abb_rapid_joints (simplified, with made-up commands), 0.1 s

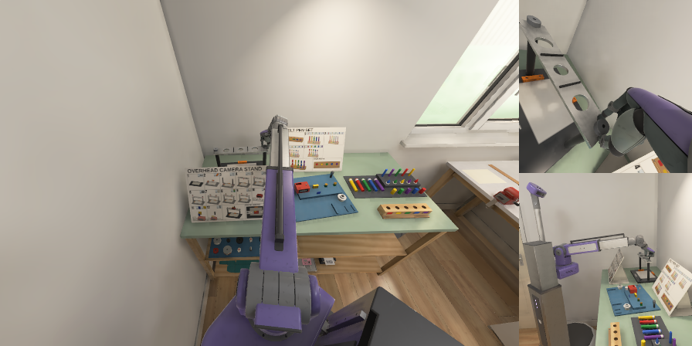R joints 53 95 225 22 -65 -38, 579 -588 1046, 0 0 -100, 94 -34 0, 3, tips 5 30 122, 25 62 123, 7 34 81, -8 30 75, -17 32 65. Torso joints 683. Base. Head -49 44. Camera 11 107 1668, 48 -54 -69, -75 -66 0
MoveAbsJ [53.4,95.2,224.9,21.7,-64.7,-37.6], v10, fine, tool0;
g_MoveTo 2.9;
Set_thumb [5.2,30.5,122.1];
Set_index [24.9,62.3,122.8];
Set_middle [6.8,34.4,80.6];
Set_ring [-7.9,30.2,74.7];
Set_little [-17.5,32.0,64.6];
Set_torso [682.7];
Set_base [0.0,0.0,0.0];
Set_head [-48.5,43.5];

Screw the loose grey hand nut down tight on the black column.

g_MoveTo 0.0;
Set_thumb [17.4,43.1,117.8];
Set_index [18.4,48.7,118.8];
Set_middle [6.8,34.4,80.1];
Set_ring [-7.9,30.3,74.5];
Set_little [-17.4,32.0,64.2];
Set_base [-0.2,-0.2,0.0];
